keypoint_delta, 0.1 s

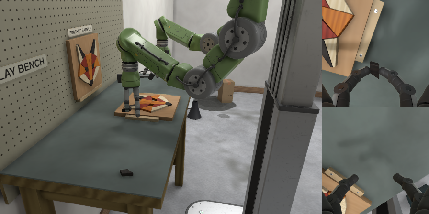R 7 363 1308, 0 100 -1, 82 1 57, 126, tips 18 -102 129, 18 104 128, -18 41 147, -18 -41 147. L -112 382 886, 0 100 0, 14 0 -99, 126, tips 18 100 131, 18 -103 128, -18 -16 147, -18 14 147. Base. Camera 449, 0 39 92, 100 0 0

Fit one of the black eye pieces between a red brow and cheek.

R502501510498501505503499498t500500500i500500500m500500500r500500500 L521501542437499506563499496t500500500i500500500m500506498r500495498 B500500500
